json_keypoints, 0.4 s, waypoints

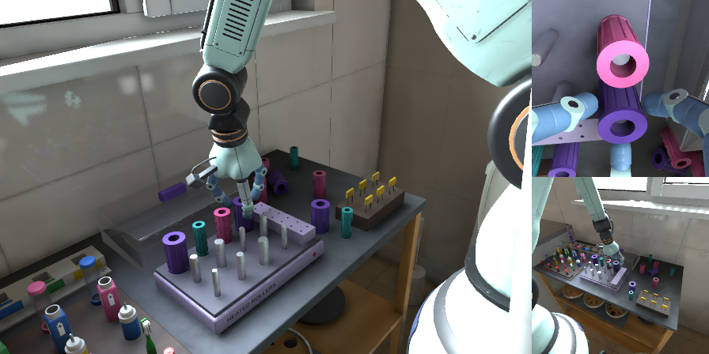R 448 11 860, 11 -19 -98, 87 -45 19, 42, tips 0 -29 146, 25 14 146, -25 15 146. Base. Camera -95 445 1272, 66 -60 -46, -69 -72 -5
{"arm": {"points": [434.6, 33.2, 977.5, 421.1, 24.6, 854.6, 474.9, -3.3, 866.2], "thumb": [0.0, -28.6, 146.0], "index": [25.2, 14.1, 146.1], "middle": [-25.0, 14.7, 146.1]}, "base": [0.0, 0.0, 0.000]}

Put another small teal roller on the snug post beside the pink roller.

{"arm": {"points": [411.1, -2.3, 1013.8, 396.7, -11.3, 892.0, 446.9, -30.8, 899.6], "thumb": [0.0, -25.6, 146.1], "index": [20.8, 12.4, 145.1], "middle": [-20.4, 12.0, 145.2]}, "base": [-0.6, 0.2, 0.000]}
